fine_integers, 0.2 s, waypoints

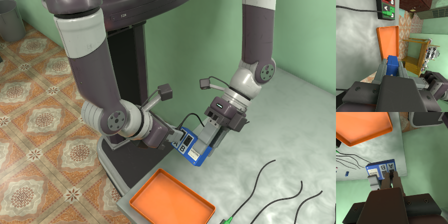R 415 -135 949, 6 67 -74, -99 -5 -12, 10. L 478 -94 929, 13 -74 -66, -6 -67 74, 29. Camera 741 -391 1519, -52 38 -76, 59 81 0
41453,-13461,94914,-18528,16743,5805,1037,47806,-9376,92890,22931,-20,1860,2931

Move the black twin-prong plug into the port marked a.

41430,-13193,94520,-18530,16739,5806,13,47806,-9356,92914,22922,-13,1849,1943
